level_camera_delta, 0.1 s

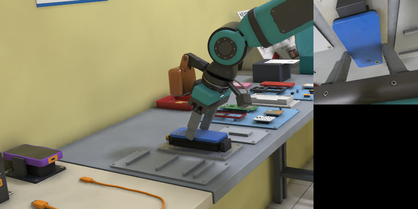R 70 318 1014, -35 90 25, -58 0 -82, 59. Base. Camera 367, -2 24 97, 100 9 0

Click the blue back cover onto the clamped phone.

R499507501499500499490 B500500500
